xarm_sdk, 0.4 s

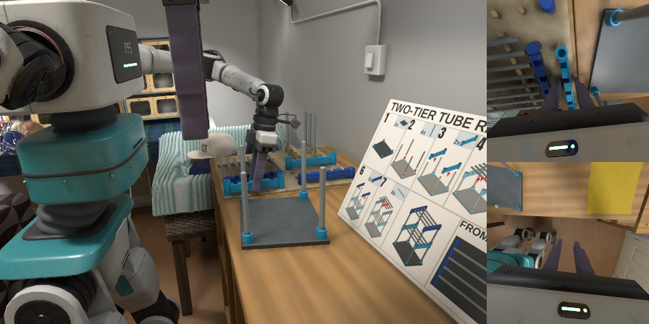R 300 -365 337, 0 0 -100, 1 -100 0, 30. L 396 200 30, -21 -3 -98, 13 -99 0, 34. Base. Camera 333 -706 406, 4 95 -32, 100 -6 -6
right.set_servo_cartesian([300.2, -365.1, 337.4, 179.9, -0.1, 0.3])
right.set_gripper_position(197)
left.set_servo_cartesian([396.2, 199.6, 29.5, -179.9, 12.1, 7.4])
left.set_gripper_position(227)
base.move(0.0, 0.0, 0.0)

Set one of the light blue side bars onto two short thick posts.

right.set_servo_cartesian([300.2, -365.2, 337.2, 179.9, -0.1, 0.3])
left.set_servo_cartesian([395.8, 200.4, 29.1, -179.9, 12.0, 7.4])
left.set_gripper_position(1)
